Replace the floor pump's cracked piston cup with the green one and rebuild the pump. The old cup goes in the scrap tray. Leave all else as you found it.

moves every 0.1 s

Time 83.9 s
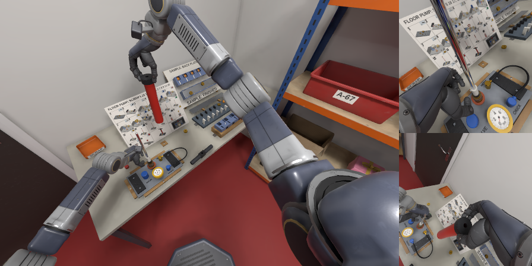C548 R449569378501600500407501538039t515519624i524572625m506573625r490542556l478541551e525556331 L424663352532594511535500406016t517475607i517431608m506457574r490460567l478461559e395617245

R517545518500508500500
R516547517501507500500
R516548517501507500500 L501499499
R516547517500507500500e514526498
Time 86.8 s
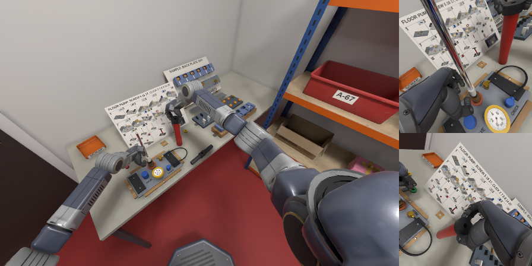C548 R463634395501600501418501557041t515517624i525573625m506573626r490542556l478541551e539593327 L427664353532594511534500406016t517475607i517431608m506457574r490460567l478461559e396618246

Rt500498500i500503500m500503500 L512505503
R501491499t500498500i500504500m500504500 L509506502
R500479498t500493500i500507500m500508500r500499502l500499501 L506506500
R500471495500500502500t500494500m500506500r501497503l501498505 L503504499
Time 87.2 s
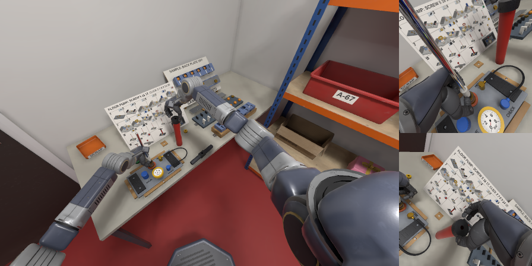C548 R463628395501600501418500557052t515513625i525579625m506580626r490542557l478541551e539591327 L430667354532594511535500406016t517475607i517431608m506457574r490460567l478461559e398619247

R502468490501498503500t500497500i499504500r500499506l500499504
R503475486503495506500r500499504l500499503
R503488483504492510500t500501500r500500503l500499504
R504498480505489513500t500501500m500499500r500500502l501499504e522525487
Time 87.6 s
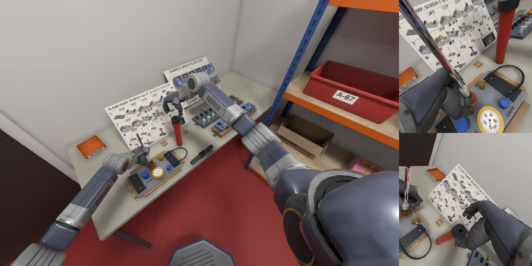C548 R463619389489599505414487549056t515511624i524581625m506582626r490540562l478539557e545594326 L430667354532594511535500406016t517475607i517431608m506457574r490460567l478461559e399619247

R504502478506489513500r500500502l501500504e521527484
R504503477505489513500r500500502
R503502477505489513500r500500502
R503502478505490513500r500500502
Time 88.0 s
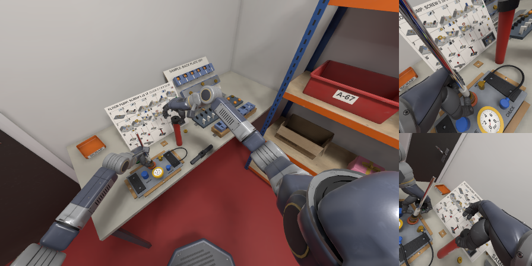C548 R464620380468594510412466532055t515512624i524581625m506581626r490540565l479539560e553606317 L430667354532594511535500406016t517475607i517431608m506457574r490460567l478461559e398619247

R503502480505491512500
R503502484504492509500
R502501488503494507500
R501501492501497504500
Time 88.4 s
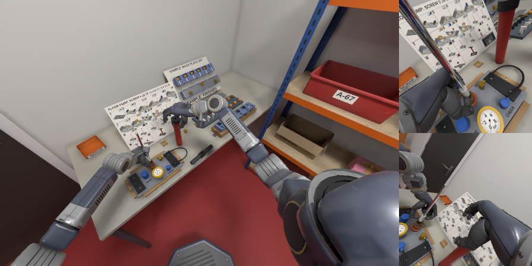C548 R464621374455588511414453521055t515512624i524581625m506581626r490540566l479539560e556615310 L430667354532594511535500406016t517475607i517431608m506457574r490460567l478461559e398619248

R501500496500499502500
hold
hold
Rt500501500
Rt516506501i501511500m500505501r500500502
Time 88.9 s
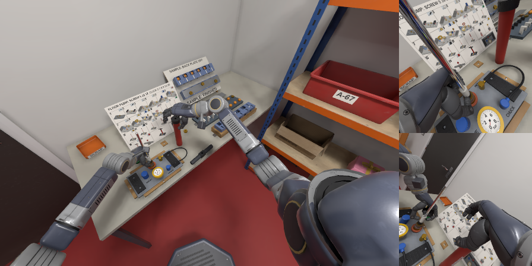C548 R464621374454588511414452521054t515512625i524582625m506581626r490540566l479539560e556615309 L430667354532594511535500406016t517475607i517431608m506457574r490460567l478461559e399619248

Rt542530493i502529495m500518501r500500516l500499506
Rt553553477i503550481m500543497r496526548l497507529
Rt537569460i502548475m499557484r493577547l488541544
Rt505566454i501529481m498548480r492598518l480577523
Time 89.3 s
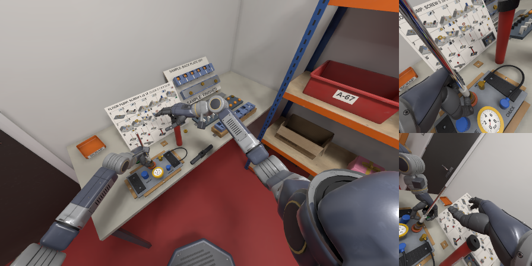C548 R464621374454588511414453521048t573571597i527635606m506633619r485585621l471558600e556615309 L430667354532594511535500406016t517475607i517431608m506457574r490460567l478461559e399619248

Rt486545468i500511491m498525484r496577489l481572500
Rt484522485i500506494m499510491l493542485
Rt492506497m500507493r500510491l500513490
Rt495502500i500503496m500506494r500506493l502507494 Lt501496500i501505500
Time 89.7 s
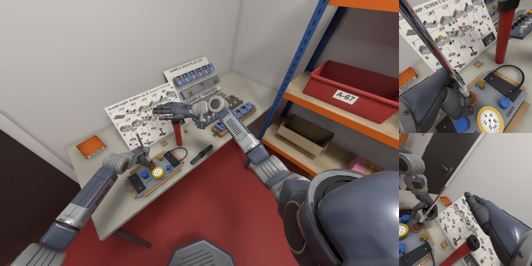C548 R464621374454588511414453521030t558603574i527643598m504652604r482641602l460618590e556615309 L430667354532594511535500406016t517475607i517431608m506457574r490460567l478461559e399619248

Lt501495500i501506500
Rt498501501l500503497
Ri500499500 Li500506500
Ri500499500 Li500506500
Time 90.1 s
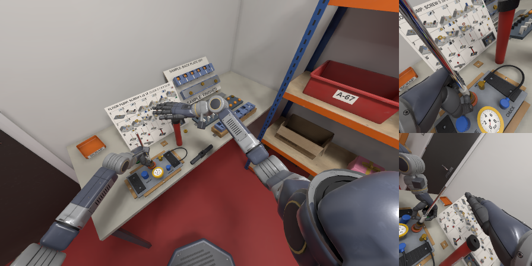C548 R464621374454588511414453521028t556604575i526640602m504654602r482644597l460622586e556615309 L430667354532594511535500406008t518470607i518438608m506457574r490460567l478461559e399619248

Ri500503496 Lt500498500i501506500
Lt500497500i501506500
Lt500499499i500502498r500500499
Lt500496497i500504496m500500498r500500497l501500499
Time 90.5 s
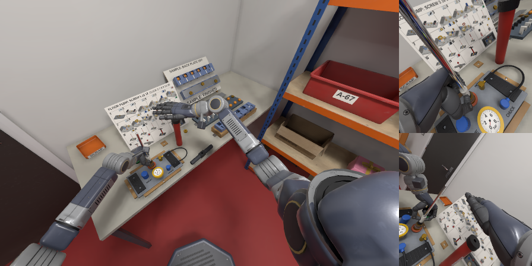C548 R464621374454588511414453521028t555604575i526641601m504654602r482644597l460623586e556615309 L430667354532594511535500406006t518470607i518441609m507457574r490460566l478461559e398619248

Lt501493496i502507495m500500497l501500497
L501498499m500500497r500500497
R500499499i500499500 L500487499t501493497i502510496m500500497r500500497l501500497
Ri501503496 L500472500t500494497m500500497r500500497e492492504
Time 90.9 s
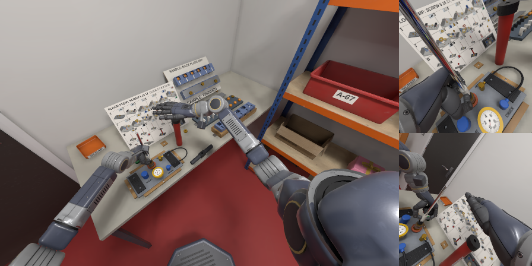C548 R464621374454588511414453521028t555604575i526639602m504654602r482644597l460623586e556615309 L430663354532594512535500406004t518468606i519441609m507457570r490460562l479461556e398619248

L500458499m500500497r500500497l501499498e488487507
L500450499500499500500m500500497r500500497l500500498e487484510
L500446499e487482512
Ri500499500 L501446499m500500497r500499497l500500498e487480515
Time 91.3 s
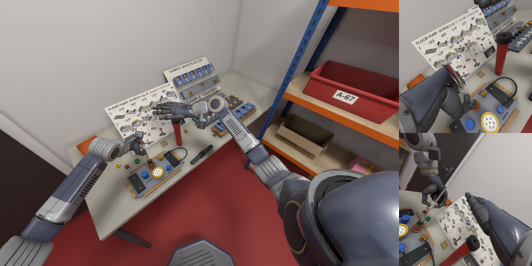C548 R464621374454588511414453521028t555604575i527641600m504654602r482644597l460623586e556615309 L430642354532594512536500407004t518468607i519441609m507457567r490460559l479461554e393612251

Ri500503496 L501446499e487477516
L501446499e488475517
L501445499m500499498r499499499l500499499e490474518
L500446498e491473518
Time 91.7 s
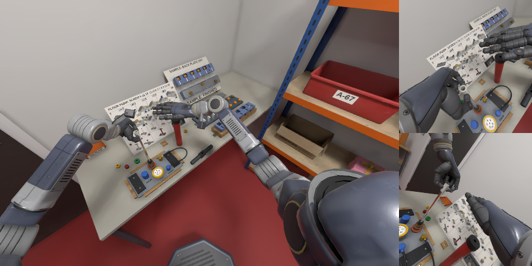C548 R464621374454588511414453521028t555604575i526641600m504654602r482644597l460623586e556615309 L430618354532594512536500407005t518468607i519441609m507456564r490459557l479460552e388602258

Ri500499500 L496449494500501500500e490474512
R499500498i500503496 L490456487m500499499r500499499l500499499e489479503
R490500494 L479479476500502500500e488496483
R478499488 L471504466e489513464
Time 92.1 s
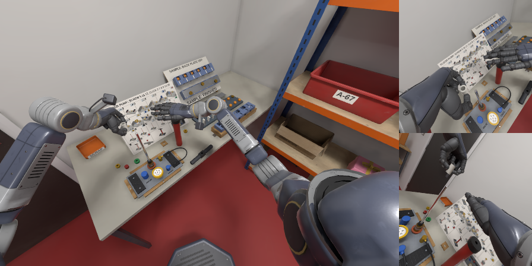C548 R461621372454588511414453521028t555604575i526641601m504654602r482644597l460623586e555616309 L423605346532594512534500406005t518468607i519441609m507455563r490458556l478459551e382595257

R466499483 L470523465500503499500e495525456
R458500479 L474535470500504499500e502529456
R455500479i500499500 L480543476500503500500e509529460
R455499479i501503496 L484546480499503501500
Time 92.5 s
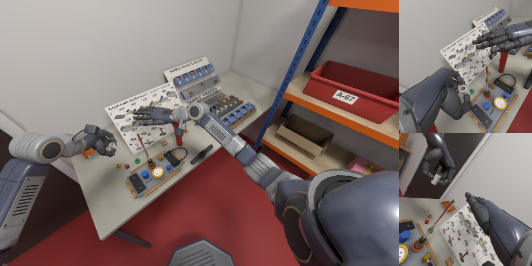C548 R443621364454588511414453521028t555604575i526639602m504654602r482644597l460623586e548615311 L413621335533594510529500404005t518468607i519441609m507455563r490458556l478459551e383607238

R456499479 L486547482499503500500
R457500479e477493508 L486548483500503500500
R462504481i500503496 L486548483500503500500
R469508484i500499500 L486548483500502500500e520517474
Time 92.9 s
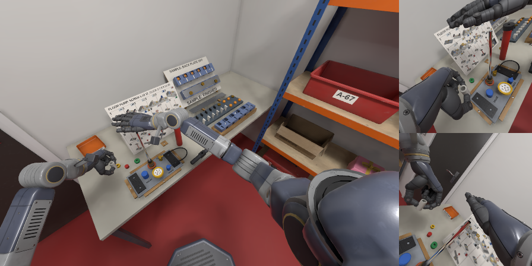C548 R425622356454588511414453521028t555604575i526641600m504654602r482645597l460623586e538613314 L406642327534594508525500403005t518468607i519441609m507455563r490458556l478459551e392618224

R481512490500500500500i500503496 L486548482500502501500e519514476
R493514495 L487548483500503501500e519512480
R500510498 L489549485500503500500e518511486
L491549488500502500500e516509491
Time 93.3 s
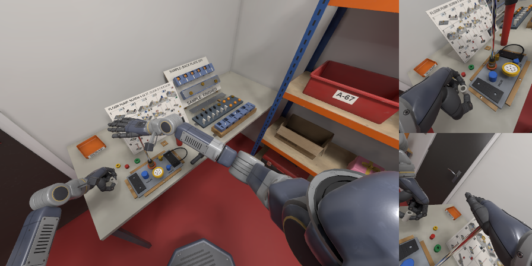C548 R421627354455588511414453521028t555604575i526641600m504654602r482645597l460623586e535613313 L401661321534594507521500402005t518468607i519441609m507455563r490458556l478459551e401624215

Ri500499500 L494547491e513508496
Ri500503497 L497543495
L499534497
L500524499
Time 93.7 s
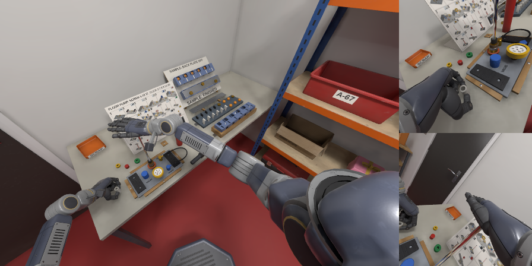C548 R421627354454588511414453521029t555604575i526642599m504654602r482645597l460623586e535613313 L399681319534594507521500402005t518468607i519441609m507455563r490458556l478459551e406627214

Ri500500499 L501515499
Ri500500499 L501510499
L501505499
Ri501503496
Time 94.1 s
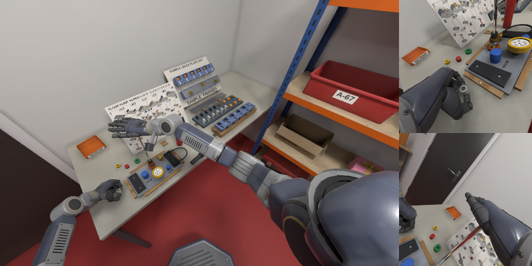C548 R421627354454588511414453521028t555604575i526640601m504654602r482645597l460623586e535613313 L399685319534594507521500402005t518468607i519441609m507455563r490458556l478459551e407628215

hold
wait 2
Ri500503496 Lt500496498i501508496
L501499500t500498499i500503498
L501498500t500501500i500499500
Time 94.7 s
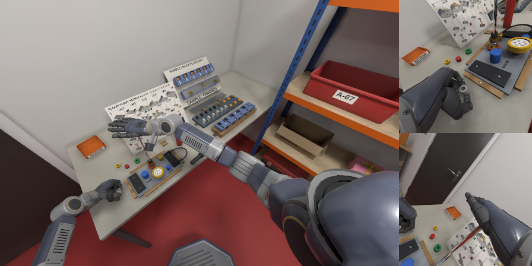C548 R421627354454588511414453521028t555604575i526640601m504654602r482645597l460623586e535613313 L399685319534594507521500402005t518468607i519441609m507455563r490458556l478459551e407628215

L501496499t500503500i500498500
L501485499t500504500i500497500
L502473501t500505500i500496500
L504466507501500498500t499509501i499490499m500501505r500500503l500500503e488493503
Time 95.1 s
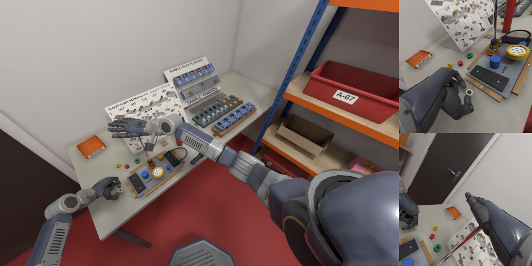C548 R421627354454588511414453521028t555604575i526640601m504654602r482645597l460623586e535613313 L399677319534594507521500402012t518473607i519437609m507455563r490458556l478459551e407627215

L508466514502499494500t499505500m500502507r500501504l500501503e485492508
L510475519503497489500i499494499m500501508r500502507l501502506
L511486522504496484500m500500506l500501503
L513492525505496483500m500500505r500501505l500500503
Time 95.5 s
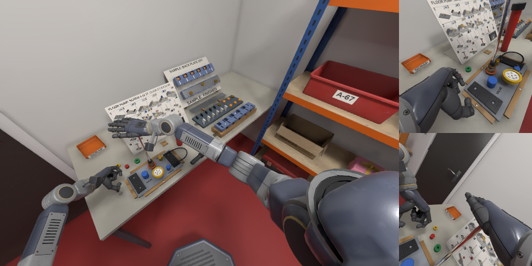C548 R421627354454588511414453521028t555604575i526640601m504654602r482645597l460623586e535613313 L404668329550585514525500403020t517477607i517429608m507456572r490460563l478460556e402625219

L514492528506496483500r500500502l500500502
L515492528506495483500r500500502
L515494527505495483500i499500500
L515496523505495482500r500500501l501500501
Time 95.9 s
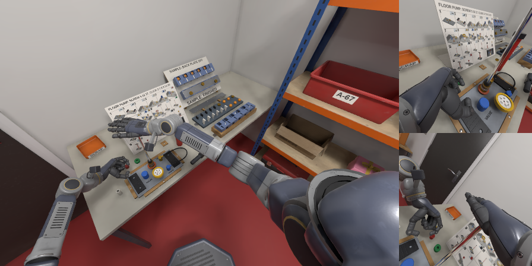C548 R421627354454588511414453521028t555604575i526640601m504654602r482645597l460623586e535613312 L411665341570568523532500405019t517477607i517429608m507457574r490460566l478460558e402626228

L515498520505496484500
L522503520504497490500
L529506521l500501501e504500516
L528507516
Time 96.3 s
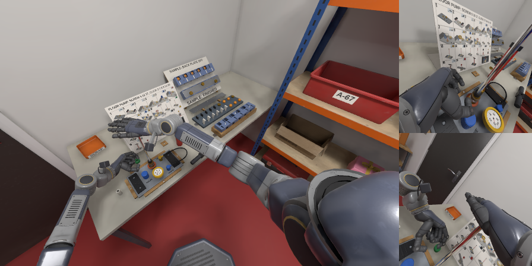C548 R421627354454588511414453521028t555604575i526640601m504654602r482645597l460623586e535613312 L421666351577557528535500406019t517477607i517429608m507457574r490460566l479461559e405627235

L520506509
L511504503
hold
hold
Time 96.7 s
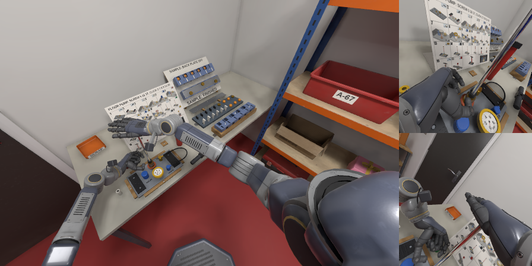C548 R421627354454588511414453521028t555604575i526640601m504654602r482645597l460623586e535613312 L425668352577558529535500406019t517477607i517429608m507457574r490460566l479461560e406627237

hold
R501507499 L507501501
R502515499 L513504503
R502516499 L514505503
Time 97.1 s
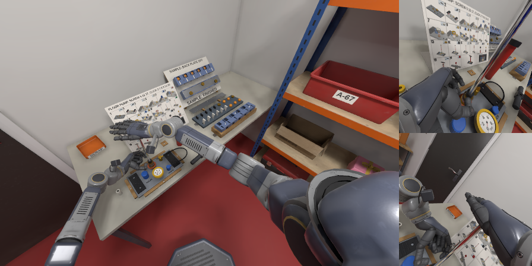C548 R421632354455588511414453521028t555604575i526640601m504654602r482645597l460623586e535615311 L428669353576558529535500406019t517477607i517429608m507457574r490460566l479461560e407627238

R501511499 L512505502
R501509499 L508505502
R501510499 L505505501
R501513499 L502503500
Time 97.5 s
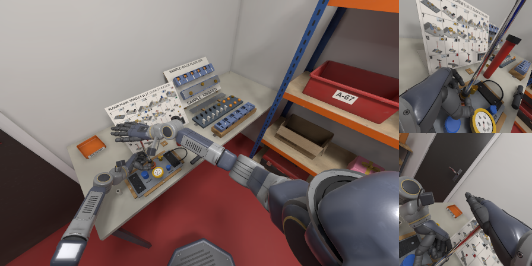C548 R421634355454588511414453521028t555604575i526640601m504654602r482645597l460623586e535616311 L431672355576558529535500406019t517477607i517429608m507457574r490460566l479461560e408628240

R501517498
R500521498
R500524498
R501524498
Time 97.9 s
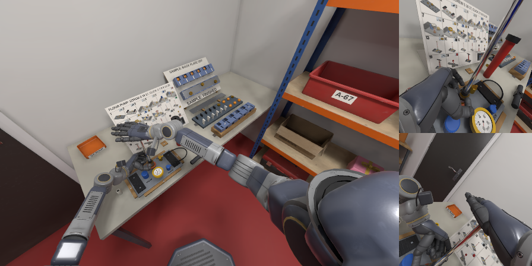C548 R420634356454588513414453521028t555604575i526640601m504654602r482645597l460623586e534616312 L430672355576558529535500406019t517477607i517429608m507457574r490460566l479461560e408628241

hold
hold
hold
hold
hold
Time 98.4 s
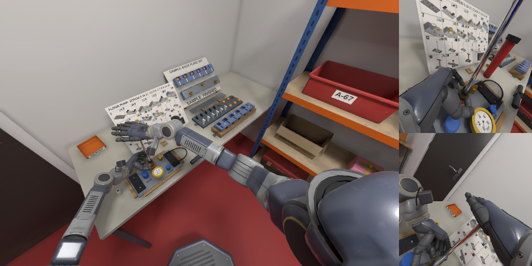C548 R420634356455588513414453521028t555604575i526640601m504654602r482645597l460623586e534615312 L430671355576558529535500406019t517477607i517429608m507457574r490460566l479461560e408628241

L499501503
L499502503
hold
hold
Lt500497500i501503500
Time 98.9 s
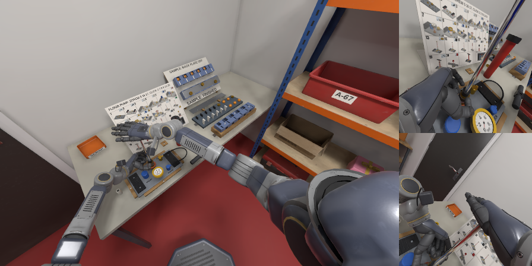C548 R420634356455589513414454520028t555604575i526640601m504654602r482645597l460623586e534615312 L430672356576558529535500406019t517477607i517429608m507457574r490460566l479461560e408628242

L499501501t500495500i501505500
Li501505500
Li500505500
Li500505500
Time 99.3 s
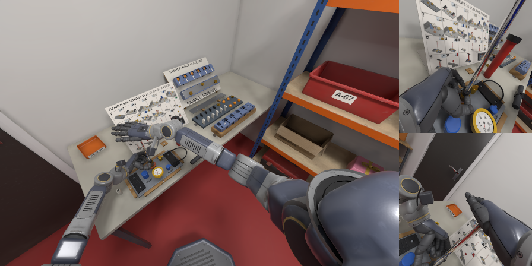C548 R420634356455589513414454520028t555604575i526640601m504654602r482645597l460623586e534615312 L430672356576558529535500406013t517473607i518434608m507457574r490460566l479461560e408628242

Lt500499500i500505500
Lt500498500i501505500
Lt500496500i501505500
Li500501499
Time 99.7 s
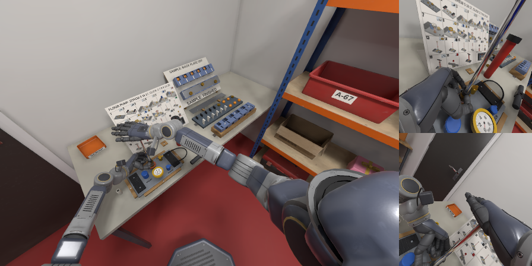C548 R420634356455589513414454520028t555604575i526640601m504654602r482645597l460623586e534615312 L430672356576558529535500406008t517470607i518439609m507457574r490460566l479461560e408628242

Lt501493496i502508495m500500499r500500499l500499499
Lt502484491i503516489m500500497r500500497l501500497
Lt503478487i505522485
Lm500500497r500500497l501499497
Lt502477487i504523485m500500497r500500497l501500497
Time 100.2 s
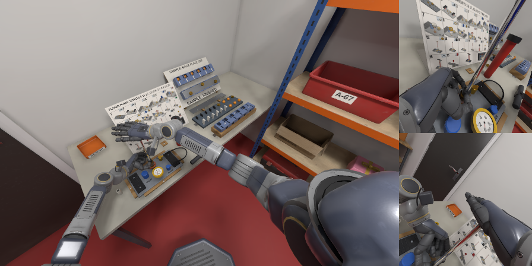C548 R421634356455589513414454520028t555604575i526640601m504654602r482645597l460623586e534615312 L430672356576558529535500406006t518469607i518439608m507457571r490460563l479461557e408628242

Lt503477486m500500497
Li505523484m500500497r500500497l500500498
L500501501
Lm500500497r500499497l500499498
